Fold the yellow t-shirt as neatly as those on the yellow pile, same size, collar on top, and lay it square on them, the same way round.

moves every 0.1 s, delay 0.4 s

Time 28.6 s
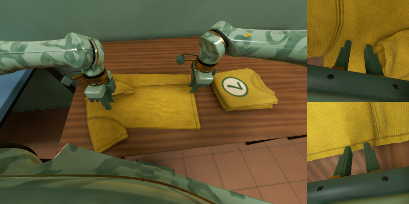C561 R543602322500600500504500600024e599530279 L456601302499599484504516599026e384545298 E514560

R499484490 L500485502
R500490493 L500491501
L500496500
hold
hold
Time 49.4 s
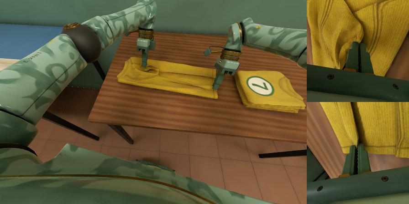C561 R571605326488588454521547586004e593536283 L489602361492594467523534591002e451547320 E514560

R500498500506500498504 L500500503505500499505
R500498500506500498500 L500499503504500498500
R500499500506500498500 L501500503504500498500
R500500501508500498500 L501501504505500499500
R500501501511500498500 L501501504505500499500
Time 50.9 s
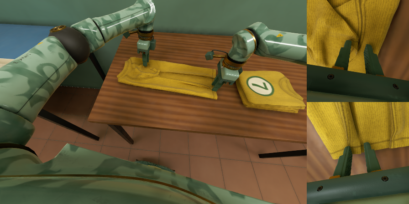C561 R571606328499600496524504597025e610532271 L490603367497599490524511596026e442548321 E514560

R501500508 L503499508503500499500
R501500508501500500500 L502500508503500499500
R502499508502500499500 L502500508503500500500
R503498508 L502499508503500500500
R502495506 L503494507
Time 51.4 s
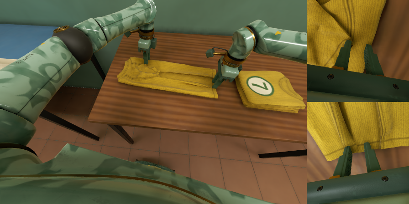C561 R572606332499600498524502597025e608533273 L492603372498600495525505597026e444548321 E514560

R501490505 L501489506
R500488505 L501486505
R500487504 L501487504
R499485502 L499486502
R496482499 L497484500
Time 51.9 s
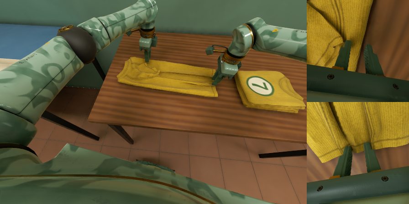C561 R574606336500600500524500597025e606533274 L493603376499600500525500597026e448548320 E514560

R494481498 L495483499
R494481498 L494484499
R494481498 L494484499
R494482497 L495485498
R496488498 L497490499
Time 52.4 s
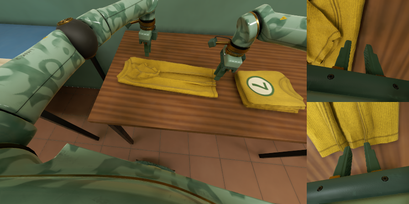C561 R573598338500600500524500597025e605529275 L493596378499600500525500597026e450544320 E514560

L499496499
hold
hold
hold
B502501504
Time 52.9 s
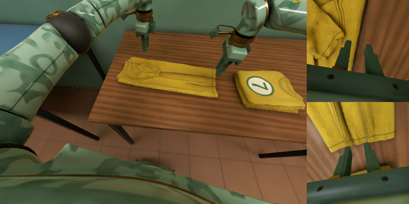C561 R570590337500600500524500597025e605524275 L491588378499600500525500597026e447540321 E514560

B504501510
B507502517
B510504524
B513505530
B515505535
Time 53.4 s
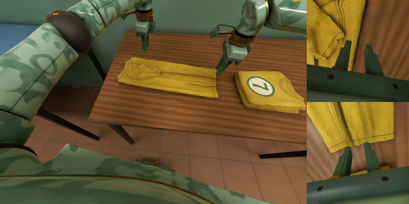C561 R570590338500600500524500597025e605524274 L491588378499600500525500597026e447540321 E514560

B516506538
B517507539
B517506539
B516506538
B515506535
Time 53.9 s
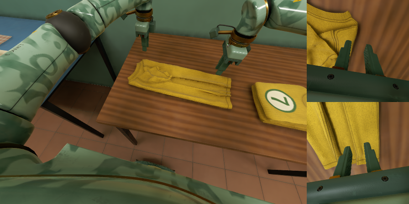C561 R570590337500600500524500597025e606524272 L491588378499600500525500597026e448540321 E514560

B513505531
B511504526
B508503520
B506502512
hold
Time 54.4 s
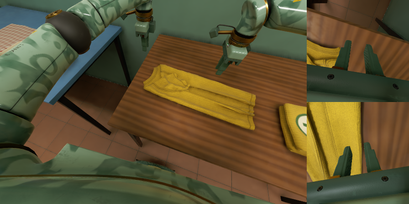C561 R570590337500600500524500597025e604524274 L491588378499600500525500597026e446540321 E514560

hold
hold
hold
hold
B500501500
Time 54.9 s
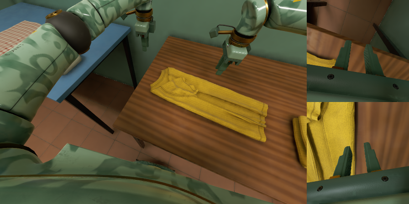C561 R570590337500600500524500597025e604524274 L491588378499600500525500597026e447540321 E514560

B502507500
B506517499
B509525499
B508524500
B504514500
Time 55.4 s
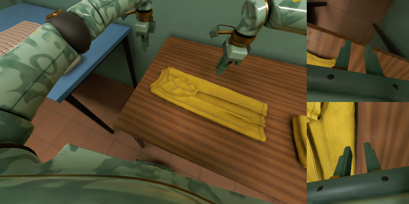C561 R570590337500600500524500597025e604524274 L491588378499600500525500597026e447540321 E514560

hold
hold
hold
hold
hold
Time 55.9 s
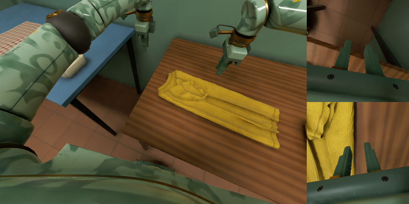C561 R571590337501600500524500597025e605524274 L491589378500600500525500597026e448540320 E514560

hold
hold
hold
R497500500500503500500 L500499496500498500500
R495500501500506500503 L500499491500496499503
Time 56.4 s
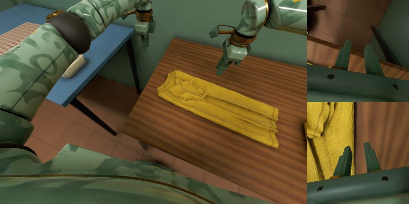C561 R570590337500600500524500597025e605524274 L491588378499600500525500597026e447540321 E514560

R493501502500508499500 L500500488500494499500
R492501502500510499500 L500500487500493499500
R491501503500512499500 L500500485500492499500
R490501503500512499503 L500499484500491499500
R489502503500513499500 L500499483499491499500
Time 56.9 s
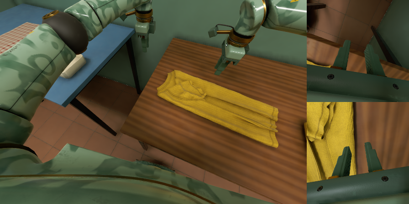C561 R569590338500600500530500596028e604524275 L491588376500600500521500598029e444541321 E514560

R489502503500514500500 L501500482499490498504
R488502504500515500500 L502500481499489498500
R487501504500516499504 L502500480499489498500
R486502504500517499500 L503500479500489499500
R487502505500517499503 L503500478500488499505
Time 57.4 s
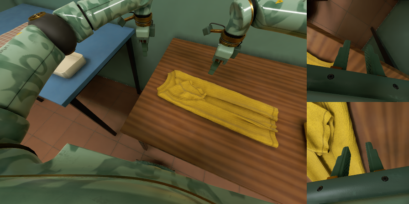C561 R564591340502600499550500587031e600525278 L491588368502600500505500600030e436541321 E514560

R486502505499518499500 L504499479499487498500
R485502505499518499500 L504500479499487498500
R485503504500518499500 L504500478499487498500
R486503504500519498505 L505500478500487498505
R485502505500519498500 L506500478500487498500
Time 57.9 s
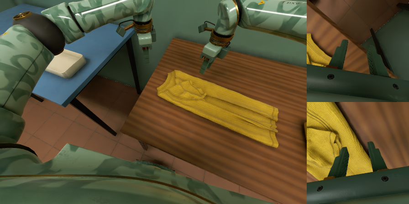C561 R557592343503600498574499568038e594527282 L492589357504600500484500599038e428541321 E514560

R484502505500519499500 L506501478499487498500
R484502505500519499500 L507501479499487498500
R485503505500519499505 L507501480499487498504
R485502505500518499500 L508502480500487498500
R485502505500518499500 L508503480500487498500
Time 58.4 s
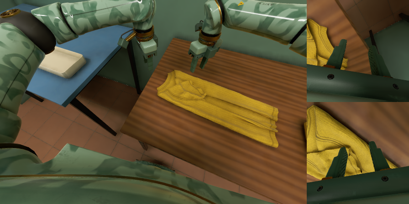C561 R549594345505600495592497538043e585529286 L495589346508600501460502592043e423540320 E514560

R485502504500518499500 L508504481499488498500
R486503504500517499500 L508505481499488498500
R487502504500517499500 L508506482500489499500
R487502504500516499503 L508506483500489499503
R488502504500515499500 L508506484500489498500
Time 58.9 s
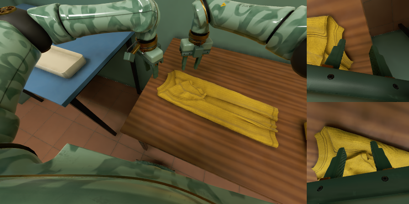C561 R542595348505600493600496508048e576531290 L498590336510599503441504581047e422538319 E514560

R488502504500515499500 L508506485499490498500
R489502504500514499500 L508506486499491498500
R490501503500512499500 L507506487500491499500
R491501502500511499500 L507506488500492499500
R491501502500510499500 L506505489500493499500
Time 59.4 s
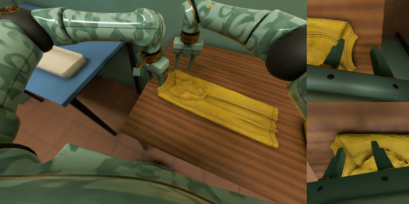C561 R535597351505600491597493475051e566534291 L503594327512599504424507565050e424538320 E514560

R492501502500509499500 L505504491500494499500
R494501502500508500500 L505503492500495499500
R497500501
hold
hold
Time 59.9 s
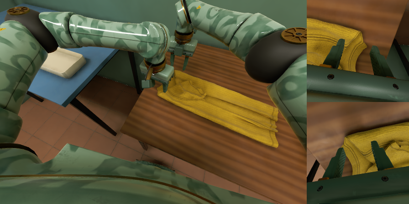C561 R529598352504599490589492455051e557536292 L507597320513599506416508553050e426539320 E514560

R499500500500500500496 L500500499500500500496
R500502500 L500502499
R500504501 L500504500
R500504502500500499500 L501505500
R499505502 L501505500
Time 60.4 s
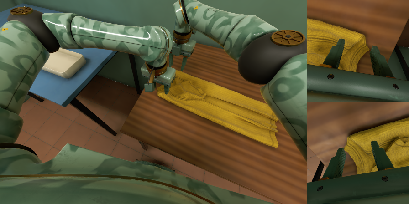C561 R528598353504599490586492450049e554537292 L508598319514599506414509550049e428539321 E514560

R499505502 L501504500
R500505502 L501504500
R499504501 L500504499
R499505500 L500505499
R500505500 L500505499
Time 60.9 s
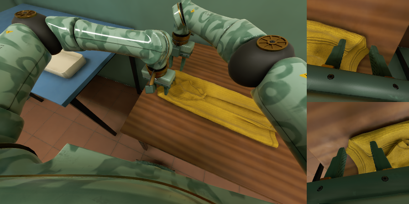C561 R528601354504599489586491450047e550539292 L508601319514599506414509550046e428541321 E514560

R501506500 L500505499
R500505499 L500504500
R500505499 L500504500
R500505500 L500505499
R500505500e486507497 L500505499
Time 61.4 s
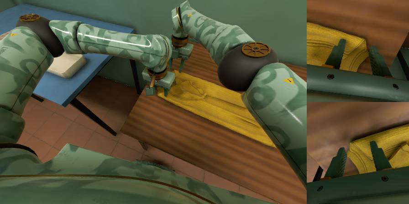C561 R528603355504599489586491450047e545541291 L508603319514599506414509550046e428542321 E514560

R499505499e486506497 L500504499
R500504499e490505498 L500503499
R500502499 L500502499
hold
hold
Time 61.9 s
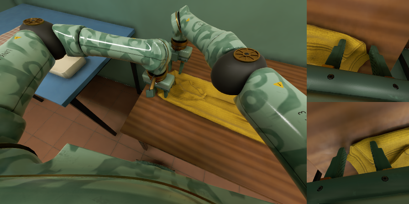C561 R528607355504599490586491450047e542544290 L508606319514599506414509550046e429544320 E514560

L500500500
R500501499 L500501500
R500502499
R500502499 L500501499
R500502499 L500502500
hold
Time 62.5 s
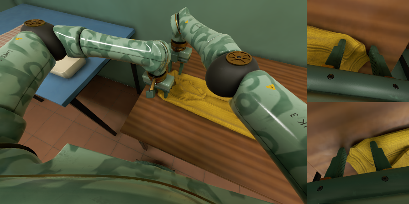C561 R528607355504599489586491450047e539545290 L508607319514599506414509550046e428545320 E514560

R500503500
hold
R501502499499500500496 L500502500500500500496
L501502499
R502502499500500500493 L502502499500500500494
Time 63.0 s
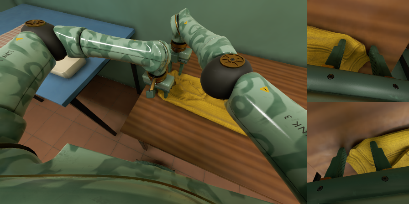C561 R528608355504599490586491450046e537546289 L508607319514599506414509550046e429545321 E514560

R502502499500500500500
R502502499 L501502499
L502502499
hold
hold
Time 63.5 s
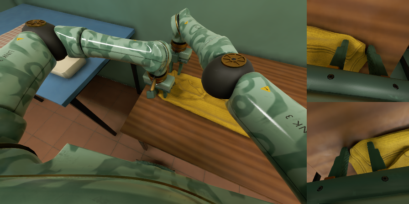C561 R528608355504599490586491450036e537546289 L509607319514599506414509550036e429545321 E514560

R501502499500500500503 L500502500500500501503
L500502500500500501503
R501502499500500500497 L500502500500500500503
L500502499500500500497
hold
